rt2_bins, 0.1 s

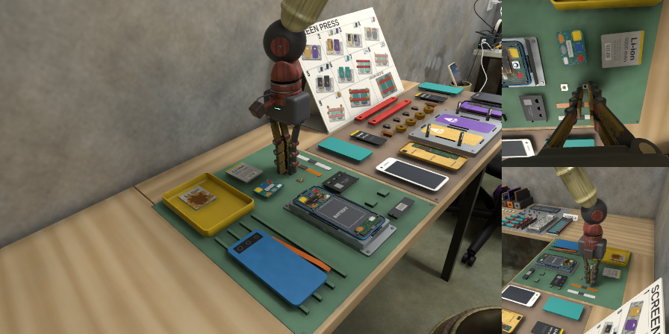R 668 38 19, 0 0 -100, 89 -46 0, 9. Camera 479 691 437, 34 -78 -52, -93 -35 -9

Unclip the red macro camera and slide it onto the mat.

0 128 128 128 128 128 128 227
